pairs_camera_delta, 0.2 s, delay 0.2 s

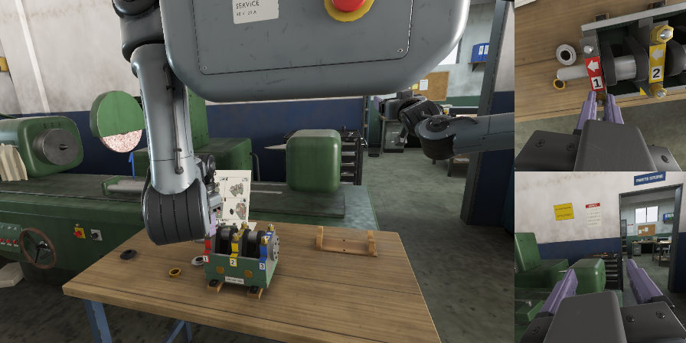R 414 -222 826, 10 -46 88, 98 -11 -17, 80. L -151 182 836, 5 96 28, 79 13 -60, 16. Base. Camera 1370, -5 -96 -28

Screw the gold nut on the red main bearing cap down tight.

R: position x=+0 y=+0 z=+0 | L: position x=+0 y=+0 z=-2 rotation rx=-0.5 ry=-0.4 rz=-0.2 grip=+15 | base forward=+0 left=+0 turn_left=+0.0
